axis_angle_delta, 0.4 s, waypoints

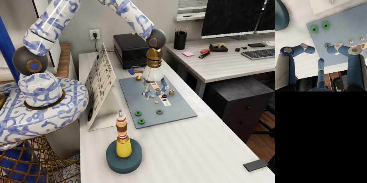R 507 -80 148, -3 1 -100, 73 68 -2, 36, tips 0 -26 132, 23 13 133, -22 13 132. Base. Camera 284 -670 607, 21 79 -57, 96 -27 -1

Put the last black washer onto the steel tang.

position: 10.3 10.5 -8.0; rotation: -0.20 -0.82 -0.53 2.3; gripper: 3.6; index: 0.0 0.0 0.0; middle: 0.0 0.0 0.0
base: 0.0 0.0 0.0
